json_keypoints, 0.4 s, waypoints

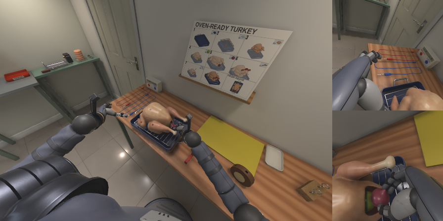R 537 123 951, 22 83 -51, 76 -47 -44, 29, tips 16 23 125, 24 69 126, 7 66 125, -10 43 56, -22 42 51. L 439 424 1091, 74 -35 -57, -33 -93 14, 96, tips 16 37 106, 21 -130 107, 4 -130 108, -12 -131 104, -30 -123 86. Base. Camera 126 29 1532, 65 25 -72, 35 -94 0
{"right": {"points": [511.2, 23.8, 1012.3, 518.3, 135.1, 961.4, 556.1, 111.8, 939.7], "thumb": [15.6, 22.8, 124.5], "index": [24.0, 68.8, 125.9], "middle": [6.6, 65.8, 124.6], "ring": [-9.9, 42.8, 56.1], "little": [-22.0, 41.6, 51.4]}, "left": {"points": [349.6, 465.2, 1160.2, 419.8, 369.3, 1099.8, 457.6, 477.7, 1083.0], "thumb": [15.6, 36.6, 106.4], "index": [21.2, -130.2, 107.3], "middle": [3.9, -130.1, 108.4], "ring": [-12.5, -130.7, 104.3], "little": [-30.1, -122.7, 86.3]}, "base": [0.0, 0.0, 0.000]}

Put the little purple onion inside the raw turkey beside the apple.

{"right": {"points": [514.6, 39.8, 1007.4, 527.7, 147.5, 953.2, 553.7, 131.4, 938.3], "thumb": [16.7, 31.8, 122.7], "index": [23.0, 62.8, 124.7], "middle": [6.5, 62.2, 123.5], "ring": [-10.3, 42.4, 56.2], "little": [-21.6, 41.5, 51.6]}, "left": {"points": [349.6, 465.0, 1160.4, 419.7, 369.1, 1100.0, 457.5, 477.5, 1083.3], "thumb": [14.7, 36.5, 106.7], "index": [21.0, -129.5, 106.7], "middle": [3.9, -130.2, 108.3], "ring": [-12.9, -131.1, 104.8], "little": [-30.9, -124.8, 83.2]}}
